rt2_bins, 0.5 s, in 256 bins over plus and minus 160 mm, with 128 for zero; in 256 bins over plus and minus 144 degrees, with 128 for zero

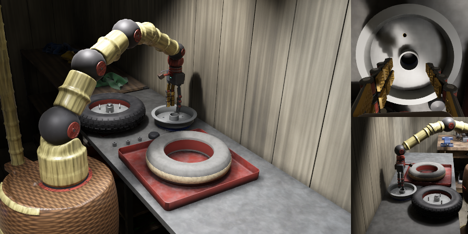R 787 121 102, -1 0 -100, -34 -94 0, 62. Base. Camera -600 -960 849, 72 55 -42, 62 -78 3

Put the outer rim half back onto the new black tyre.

0 128 128 124 128 128 128 134 128 128 128
